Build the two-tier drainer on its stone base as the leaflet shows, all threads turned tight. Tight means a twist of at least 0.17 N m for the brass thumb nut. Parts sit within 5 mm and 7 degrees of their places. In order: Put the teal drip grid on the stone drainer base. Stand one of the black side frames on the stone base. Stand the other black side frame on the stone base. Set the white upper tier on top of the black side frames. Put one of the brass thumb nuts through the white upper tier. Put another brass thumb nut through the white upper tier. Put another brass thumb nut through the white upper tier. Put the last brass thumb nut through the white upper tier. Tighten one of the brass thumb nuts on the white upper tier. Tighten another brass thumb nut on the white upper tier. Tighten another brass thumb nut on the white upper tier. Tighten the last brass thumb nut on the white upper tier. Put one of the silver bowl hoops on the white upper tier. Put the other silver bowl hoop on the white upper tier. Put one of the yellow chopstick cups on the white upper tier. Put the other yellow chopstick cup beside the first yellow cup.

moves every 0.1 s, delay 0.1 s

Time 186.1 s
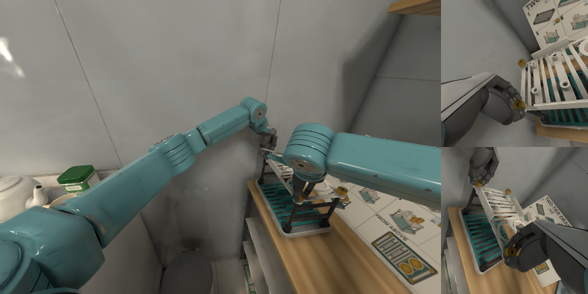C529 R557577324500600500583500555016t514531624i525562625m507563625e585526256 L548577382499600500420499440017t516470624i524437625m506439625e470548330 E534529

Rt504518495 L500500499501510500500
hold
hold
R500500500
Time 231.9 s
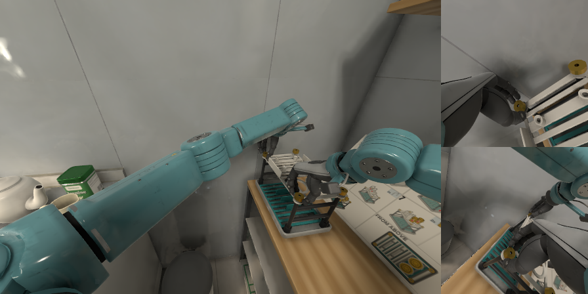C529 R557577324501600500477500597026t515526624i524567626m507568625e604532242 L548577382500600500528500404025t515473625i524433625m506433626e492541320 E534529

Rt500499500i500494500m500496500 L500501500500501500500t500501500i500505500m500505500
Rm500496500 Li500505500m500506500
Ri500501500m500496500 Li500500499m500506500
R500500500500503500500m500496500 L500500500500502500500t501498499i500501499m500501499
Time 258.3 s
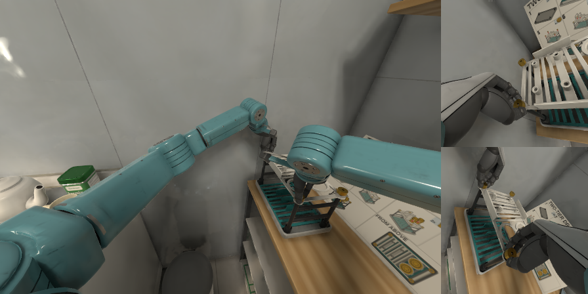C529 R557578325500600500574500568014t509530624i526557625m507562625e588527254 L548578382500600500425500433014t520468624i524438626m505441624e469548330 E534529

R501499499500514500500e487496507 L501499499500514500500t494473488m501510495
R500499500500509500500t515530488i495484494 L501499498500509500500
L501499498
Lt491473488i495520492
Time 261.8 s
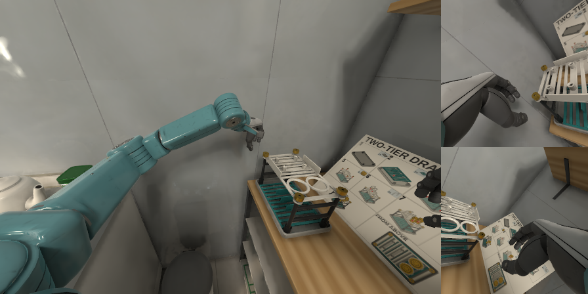C529 R592549290515595529557468575036t515521624i524572625m506572625e620519202 L532561373518595524446530422036t516479625i524427626m506427626e442551333 E534529

R509498492500498498500
R503500498
hold
hold
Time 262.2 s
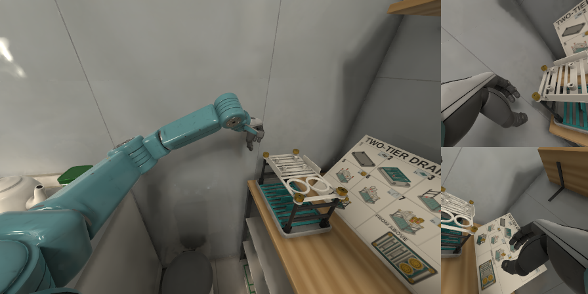C529 R598548284517594530552465578036t515521624i524572625m506572625e622522192 L532562373517596524445530422036t516479625i524427626m506427626e443551333 E534529

R500500500
B501500495
B503500482
B506501464
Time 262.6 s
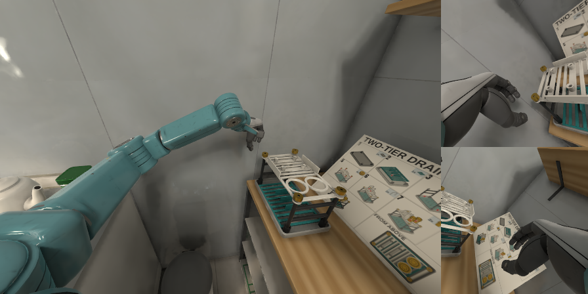C529 R598548284517594530552466578036t515521624i524572625m506572625e622522193 L532562373517596524445530422036t516479625i524427626m506427626e442551333 E534529

B509501449
B511501442
B511501442
B509501449
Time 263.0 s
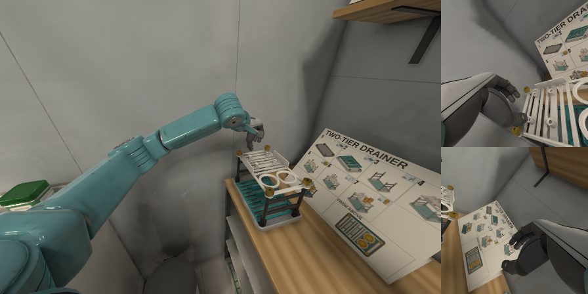C529 R598548284517594530553466578036t515521624i524572625m506572625e622522195 L532562373517596524445529422036t516479625i524427626m506427626e439551331 E534529

B506501463
B503501482
hold
L499500500
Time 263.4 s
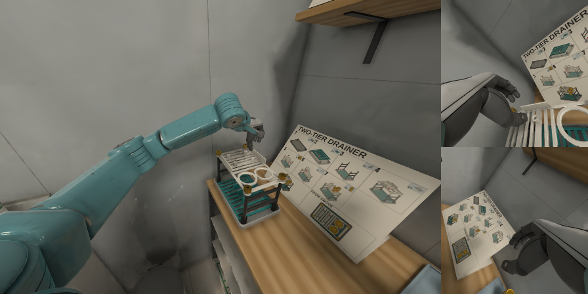C529 R598548284517594530552466578036t515521624i524572625m506572625e622522193 L532562373517596524445529422036t516479625i524427626m506427626e443551333 E534529

hold
hold
hold
hold
R498500503500499500500i500501500 L500500502499498500500t500499500i500501500m500501500
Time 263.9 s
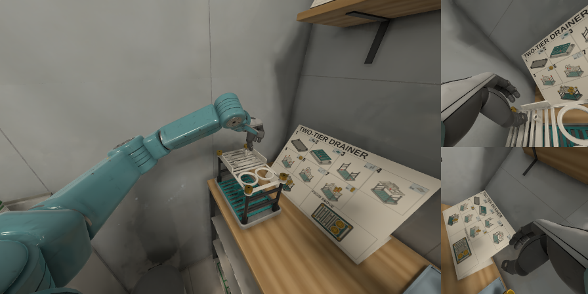C529 R598548284517594530553466578036t515521624i524572625m506572625e622522193 L532562373517596524445530422036t516479625i524427626m506427626e443551333 E534529

R495501507499497500500t500506499i500498500m500497499 L500501506498495501500
R486502519498492501500t500501500i500499500m500499500 L499502516496487503500
R477504532498488501500t500507499i500497500m500497499 L498503526493478504500
R470507541499484500500t500498501i500500501m500501501 L498505534490471504500
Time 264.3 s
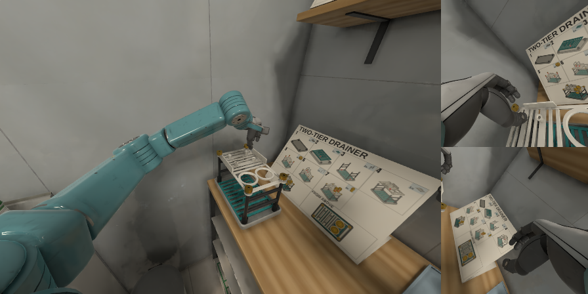C529 R594548290514595529546468582032t515524624i524571625m506570625e621522196 L531562377512597521456524414035t516478625i524428626m506428626e446550333 E534529

R467508545500482498500e492498539 L498507537489469503500
R468509542501483497500i500501500e491499537 L497507535490470502500
R470510539501484498500 L497506532491473502500
R470512539500484498500 L497508527492477501500
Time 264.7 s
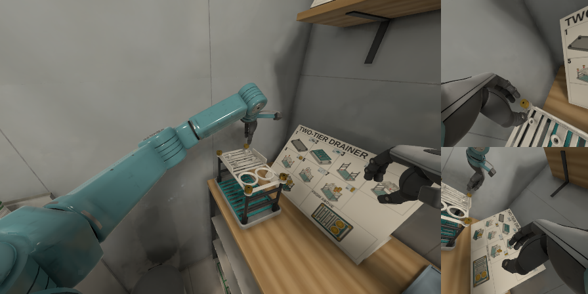C529 R580552308509595531524467591034t515523625i524571626m506571625e618521212 L530565392501600508496508400034t516478625i524428626m506428626e464544332 E534529

R469513543499482498500e485506538 L498511521494482500500
R466515546496481498500e479503542 L498511513497489500500
R466516548492481499500e472502546 L499507506499495500500
R468517547487482499500 L499504502
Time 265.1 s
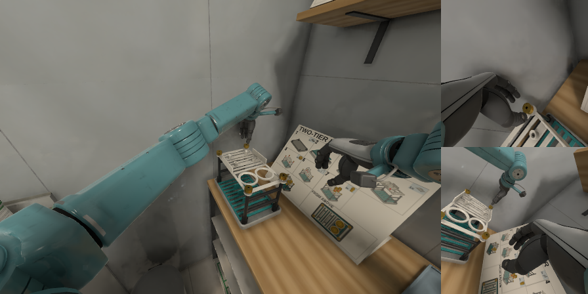C529 R566558326504596528499472596034t515522625i524571625m506571625e611523229 L529569399500600500518500402034t516478625i524428626m506428626e479538327 E534529

R471517543484483499500
R473517538484485500500
R479518529487489500500
R486518518491493500500
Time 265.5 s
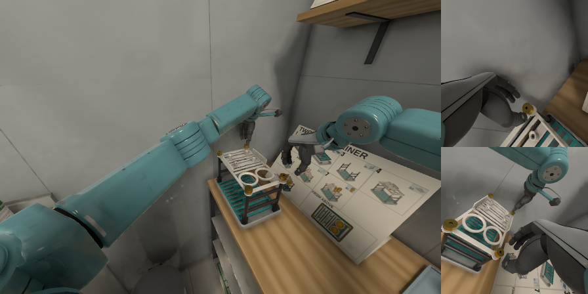C529 R554566343500600506476494597034t515522625i524571625m506571625e594526249 L529570399500600500519500402034t516478625i524428626m506428626e480538327 E534529

R494511509496496500500
R499506503499499500500
R501502500
hold
